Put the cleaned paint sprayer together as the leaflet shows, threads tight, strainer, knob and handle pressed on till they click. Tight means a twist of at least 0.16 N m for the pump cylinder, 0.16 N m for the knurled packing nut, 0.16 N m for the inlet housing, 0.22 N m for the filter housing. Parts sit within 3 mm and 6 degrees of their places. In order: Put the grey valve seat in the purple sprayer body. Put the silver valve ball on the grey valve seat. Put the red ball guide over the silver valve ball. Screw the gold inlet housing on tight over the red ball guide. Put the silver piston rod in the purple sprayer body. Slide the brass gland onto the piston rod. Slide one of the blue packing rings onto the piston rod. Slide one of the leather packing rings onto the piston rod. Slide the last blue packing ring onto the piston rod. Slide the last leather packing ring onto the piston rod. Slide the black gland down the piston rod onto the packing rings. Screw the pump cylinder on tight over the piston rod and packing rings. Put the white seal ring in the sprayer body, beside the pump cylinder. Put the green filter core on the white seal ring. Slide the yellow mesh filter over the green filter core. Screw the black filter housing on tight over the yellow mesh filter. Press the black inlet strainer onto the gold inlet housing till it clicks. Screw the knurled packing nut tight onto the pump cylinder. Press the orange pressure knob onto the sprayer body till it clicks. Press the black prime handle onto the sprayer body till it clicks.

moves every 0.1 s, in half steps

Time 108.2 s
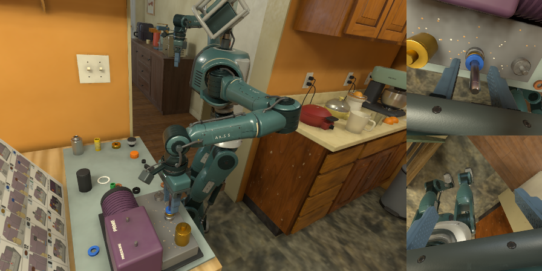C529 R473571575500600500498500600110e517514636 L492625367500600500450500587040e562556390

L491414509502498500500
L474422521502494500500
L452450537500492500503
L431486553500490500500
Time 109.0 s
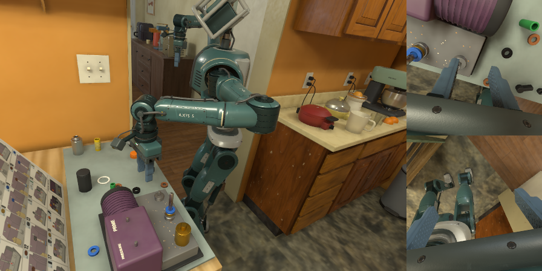C529 R473571575500600500498500600110e517514636 L468617386500600500439500579043e545555383

L420542563500490500500
L424548562502488502500
L428554558500488502500
L431562553500490502500
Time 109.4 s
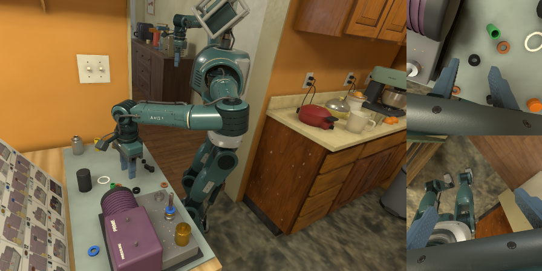C529 R473571575500600500498500600110e517514636 L452628399500600500433500574043e526558380

L438564547500492500500
L452556539500494500500
L465544530500494502500
L478528518
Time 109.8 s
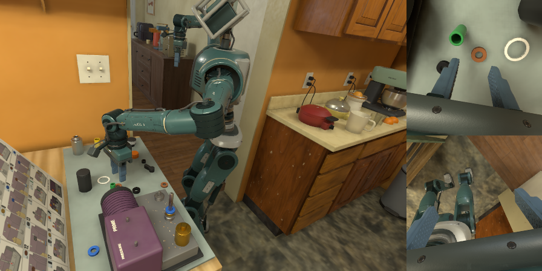C529 R473571575500600500498500600110e517514636 L442639406500600500429500571043e511563381

L487514509
L494506503
hold
hold
hold
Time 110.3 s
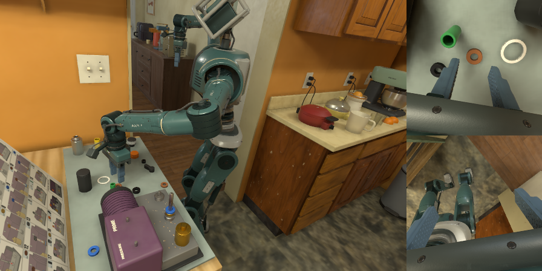C529 R473571575500600500498500600110e517514636 L441640407500600500429500571043e509563382

L500508500
L500518500
L500532500
L500542500
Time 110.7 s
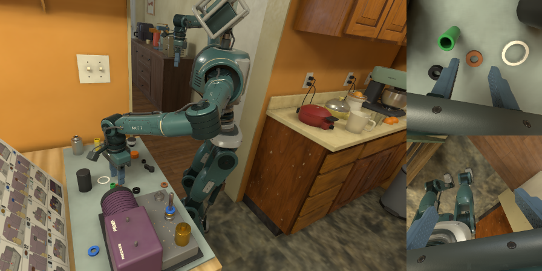C529 R473571575500600500498500600110e517514636 L441644407500600500429499571043e508564382

L500538500
L500528500
L500518500
L500512500
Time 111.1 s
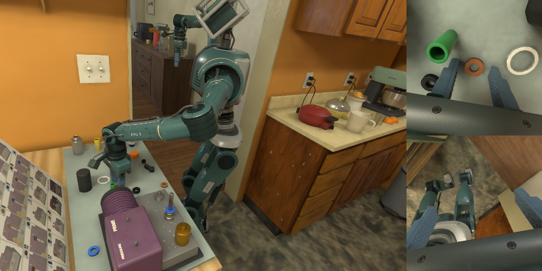C529 R473571575500600500498500600110e517514636 L441650407500600501429499571043e506566382

L500506500
hold
hold
L500500500500500500479
hold
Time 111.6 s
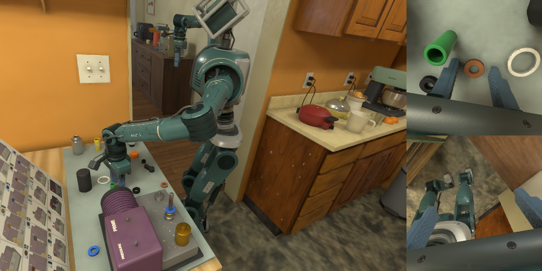C529 R473571575500600500498500600110e517514636 L441651407500600500429499571043e506566383

hold
hold
hold
hold
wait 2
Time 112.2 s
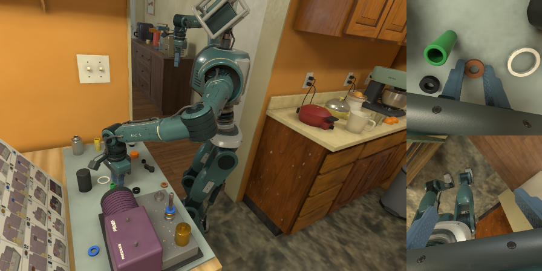C529 R473571575500600500498500600110e517514636 L441651407500600500429499571027e506566383

L500486500
L502466498
L507436493
L517416486
